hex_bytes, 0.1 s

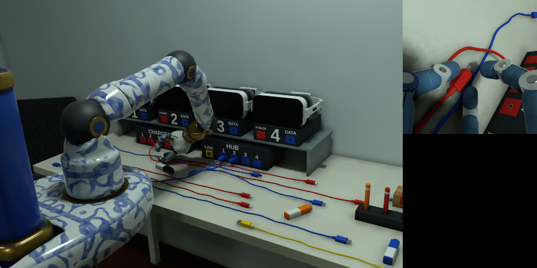R -186 588 1484, -72 57 40, 16 -42 89, 26, tips 0 -21 147, 18 10 147, -18 11 147. Base. Camera 612, -2 33 94, 100 6 0

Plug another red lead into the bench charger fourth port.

7FB7FE802800800800D19800800800800800800800800800800800800
